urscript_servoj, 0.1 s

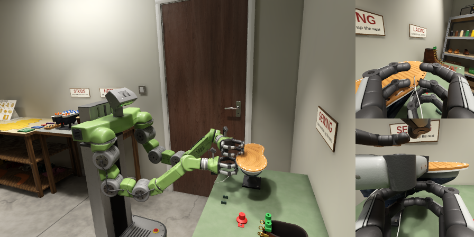R joints -16 5 63 62 -1 -46 112, 755 -39 945, 99 14 0, 14 -99 0, 0, tips 18 -6 130, 18 6 131, -18 5 131, -18 -6 131. L joints -6 34 42 60 72 -69 75, 751 -42 1024, 65 -76 0, -76 -65 0, 16, tips 19 16 131, 18 -16 131, -18 -16 131, -18 16 131. Torso joints 393. Base. Camera 890 -1037 1444, -40 89 -24, 92 40 -5
servoj([-0.2850, 0.0794, 1.1018, 1.0757, -0.0236, -0.8073, 1.9588]) # right
rq_move(255) # right
set_thumb([0.018, -0.006, 0.130]) # right
set_index([0.018, 0.006, 0.131]) # right
set_middle([-0.018, 0.005, 0.131]) # right
set_ring([-0.018, -0.006, 0.131]) # right
servoj([-0.0979, 0.5973, 0.7256, 1.0397, 1.2646, -1.2116, 1.3026]) # left
rq_move(224) # left
set_thumb([0.019, 0.016, 0.131]) # left
set_index([0.018, -0.016, 0.131]) # left
set_middle([-0.018, -0.016, 0.131]) # left
set_ring([-0.018, 0.016, 0.131]) # left
set_torso([0.393])
set_base([0.000, 0.000, 0.0000])

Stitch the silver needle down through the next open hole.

servoj([-0.2854, 0.0673, 1.0902, 1.0814, -0.0352, -0.7866, 1.9598]) # right
set_thumb([0.018, -0.003, 0.129]) # right
set_index([0.018, 0.000, 0.127]) # right
set_middle([-0.018, -0.001, 0.127]) # right
set_ring([-0.018, 0.001, 0.127]) # right
servoj([-0.0712, 0.5446, 0.7643, 1.0849, 1.2898, -1.2529, 1.3328]) # left
rq_move(212) # left
set_thumb([0.019, 0.019, 0.130]) # left
set_index([0.018, -0.019, 0.131]) # left
set_middle([-0.018, -0.019, 0.131]) # left
set_ring([-0.018, 0.019, 0.131]) # left
